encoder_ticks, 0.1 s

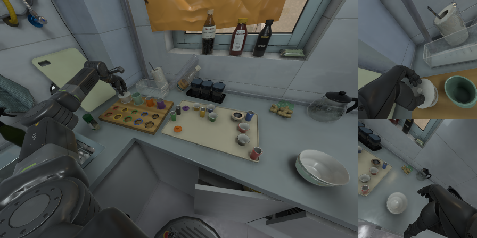R joints 113 63 -67 121 83 -98 56, 444 -255 1054, 0 0 -100, 100 0 0, 96, tips 15 -12 123, 21 106 124, 4 106 125, -13 107 122, -28 104 102. L joints 86 75 -66 51 74 -60 11, 517 730 888, 3 -1 -100, -82 -58 -1, 30, tips 15 -23 124, 25 -67 125, 7 -67 125, -10 -41 59, -22 -40 52. Torso joints 188. Base. Head 32 37. Camera 144 47 1274, 58 42 -70, 52 -85 -8
3338,2766,1286,3426,2991,939,2681,96,15,-12,123,21,106,124,4,106,125,-13,107,122,-28,104,102,3032,2904,1302,2627,2894,1366,2173,30,15,-23,124,25,-67,125,7,-67,125,-10,-41,59,-22,-40,52,188,0,0,2048,2406,2468

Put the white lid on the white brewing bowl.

3339,2766,1286,3426,2991,938,2681,96,15,-12,123,21,106,124,4,106,125,-13,107,122,-28,104,102,3030,2905,1302,2628,2894,1367,2173,38,15,-16,124,24,-69,126,7,-70,125,-10,-41,64,-21,-39,56,188,0,0,2048,2406,2468
